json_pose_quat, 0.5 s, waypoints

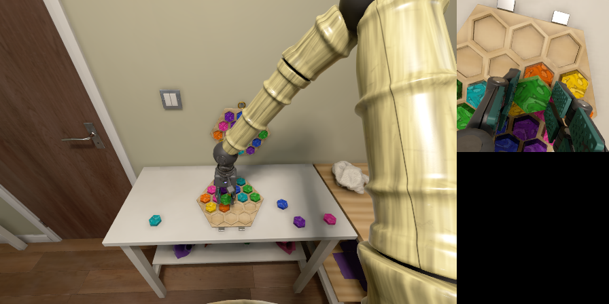R 603 -117 74, 1 1 -100, 27 96 1, 43. Base. Head -13 36. Camera 135 -21 661, 79 -18 -59, -23 -97 0
{"arm": {"position": [0.603, -0.117, 0.074], "rotation": [0.003, 0.134, 0.991, 0.005], "gripper": 0.043}, "base": [0.000, 0.000, 0.000], "head": [-0.227, 0.634]}

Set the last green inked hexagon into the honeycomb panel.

{"arm": {"position": [0.582, -0.163, 0.063], "rotation": [0.003, 0.102, 0.995, 0.002], "gripper": 0.036}}
